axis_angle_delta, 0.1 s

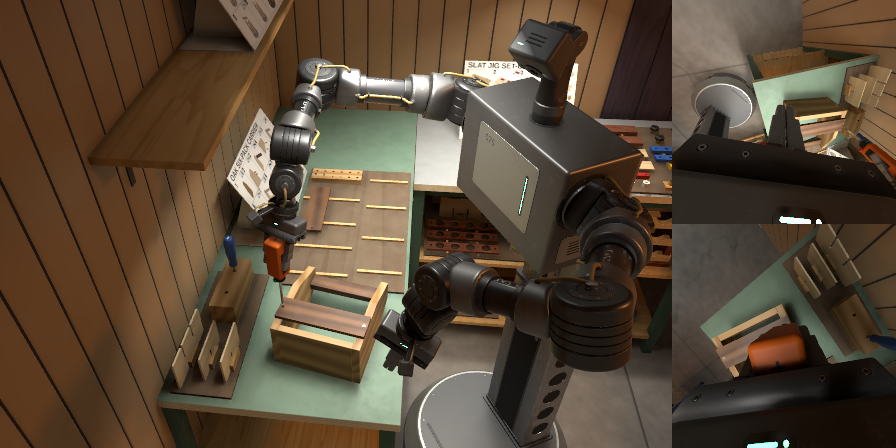R 625 -140 310, 26 18 -95, 61 -79 1, 42. L 499 223 310, 21 -24 -95, 62 -72 32, 0. Base. Camera 822 851 1264, -25 -72 -65, -93 36 -3

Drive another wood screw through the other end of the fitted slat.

right position: -0.1 -0.1 -0.2; rotation: 0.38 0.92 0.04 0.3; gripper: 3.2
left position: 0.0 0.0 0.0; gripper: 0.5
base: 0.0 0.0 0.0
